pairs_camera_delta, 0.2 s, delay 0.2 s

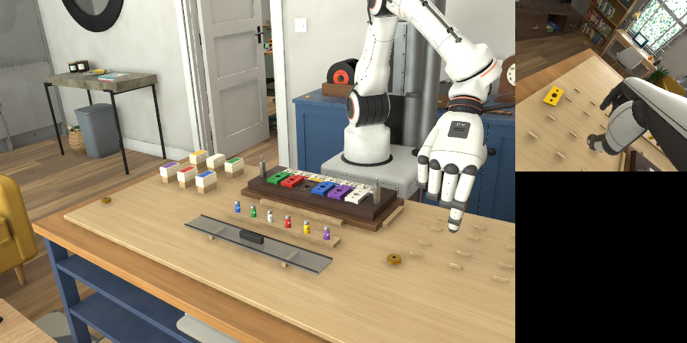R 397 81 878, 6 92 38, -53 36 -77, 45, tips 21 21 177, 22 112 178, 8 62 106, -14 57 93, -30 55 85. Base. Camera 1358, -7 -93 -37

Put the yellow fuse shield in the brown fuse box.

position x=+68 y=+32 z=-63 rotation rx=-0.8 ry=-2.1 rz=-1.1 grip=+1 thumb thumb_x=+0 thumb_y=+0 thumb_z=+0 index index_x=+0 index_y=+0 index_z=+0 middle middle_x=+0 middle_y=+0 middle_z=+0 ring ring_x=+0 ring_y=+0 ring_z=+0 little little_x=+0 little_y=+0 little_z=+0
